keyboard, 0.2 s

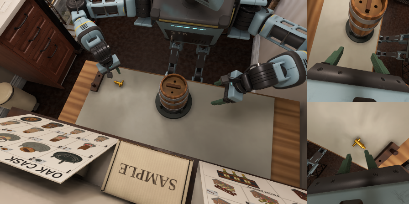R -308 803 486, -2 100 3, -87 0 -50, 40. L 197 688 292, -48 87 13, 27 0 96, 84. Base. Camera 929, -10 93 35, 99 11 0

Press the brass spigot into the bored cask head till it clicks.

R> a2 f19 s1 i1 q15
